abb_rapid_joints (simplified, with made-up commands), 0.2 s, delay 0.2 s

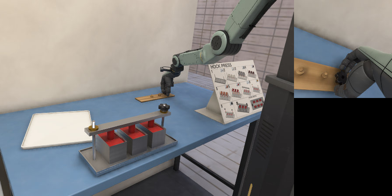R joints -15 27 48 -13 -37 19, 728 169 30, 3 0 -100, 100 6 3, 47, tips 19 23 149, 31 89 150, 8 90 150, -13 49 80. Torso joints 810. Base. Camera -562 523 448, 93 -17 -33, -16 -99 6
MoveAbsJ [-15.4,27.2,47.7,-12.7,-37.3,19.2], v10, fine, tool0;
g_MoveTo 47.4;
Set_thumb [19.2,23.0,148.8];
Set_index [30.9,89.3,150.0];
Set_middle [7.8,89.7,149.6];
Set_ring [-13.4,48.7,79.5];
Set_torso [809.7];
Set_base [0.0,0.0,0.0];

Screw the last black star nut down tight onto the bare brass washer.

g_MoveTo 32.2;
Set_thumb [19.3,31.8,148.8];
Set_index [30.9,81.1,150.0];
Set_middle [7.7,81.7,149.6];
Set_ring [-13.3,48.7,79.6];
Set_base [-0.1,0.0,0.0];
